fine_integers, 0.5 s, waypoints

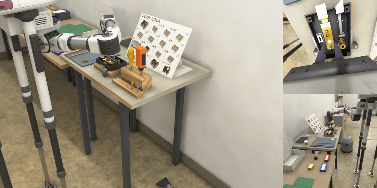R 584 -19 962, -1 0 -100, 100 2 -1, 26. Base. Camera -283 -1424 1691, 53 68 -51, 79 -62 0
58432,-1913,96165,-21927,-22395,75,2602,0,0,0

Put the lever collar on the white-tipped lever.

57073,11403,96565,-19384,-24662,101,2602,8,9,1
